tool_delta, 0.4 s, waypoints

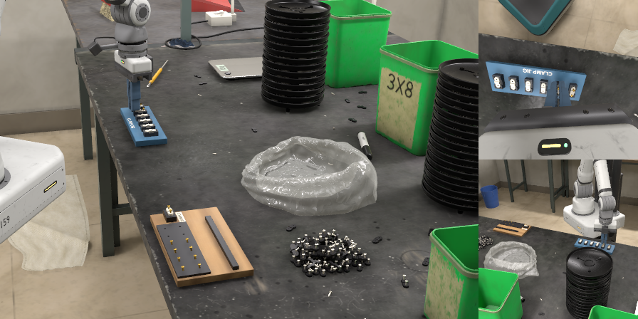R -229 582 1563, 0 100 0, -51 0 86, 4. Camera 1385, 1 42 91, 100 -3 0

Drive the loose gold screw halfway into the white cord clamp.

R497505502500500607497
